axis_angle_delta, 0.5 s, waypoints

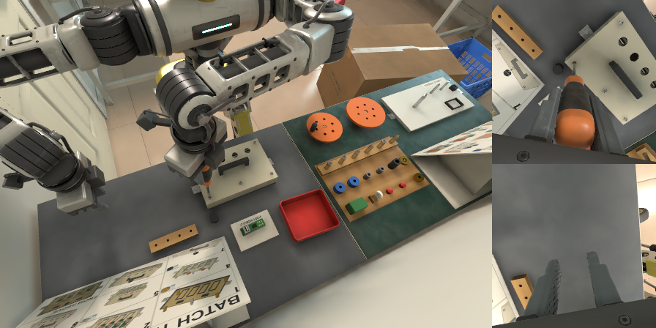R 291 -391 912, 0 0 -100, -100 9 0, 30. L 380 -162 1002, 1 0 -100, -50 86 0, 29. Base. Camera 607 -212 1451, -40 26 -88, 48 88 5

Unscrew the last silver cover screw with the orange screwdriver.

right position: 0.1 0.0 0.0
left position: -0.3 -0.1 -0.2; rotation: 0.00 0.00 1.00 65.4; gripper: 0.1
base: 0.0 0.0 0.0
